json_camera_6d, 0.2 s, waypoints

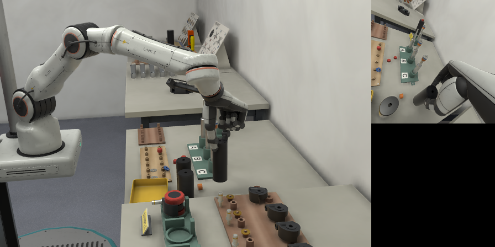R 106 56 1306, 3 94 35, 56 -31 77, 23, tips 22 36 176, 21 97 178, 9 64 89, -15 60 80, -31 60 72. Base. Camera 701, -3 -94 -35
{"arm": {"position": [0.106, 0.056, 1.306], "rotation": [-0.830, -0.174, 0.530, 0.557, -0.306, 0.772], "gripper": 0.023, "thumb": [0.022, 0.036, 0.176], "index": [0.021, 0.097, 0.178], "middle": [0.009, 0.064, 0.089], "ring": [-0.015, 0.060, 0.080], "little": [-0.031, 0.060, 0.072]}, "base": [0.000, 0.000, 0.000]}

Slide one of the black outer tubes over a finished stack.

{"arm": {"position": [0.103, 0.001, 1.309], "rotation": [-0.830, -0.176, 0.529, 0.557, -0.305, 0.773], "gripper": 0.008, "thumb": [0.024, 0.062, 0.169], "index": [0.025, 0.071, 0.171], "middle": [0.009, 0.063, 0.090], "ring": [-0.015, 0.060, 0.080], "little": [-0.031, 0.059, 0.072]}, "base": [0.000, 0.000, 0.000]}
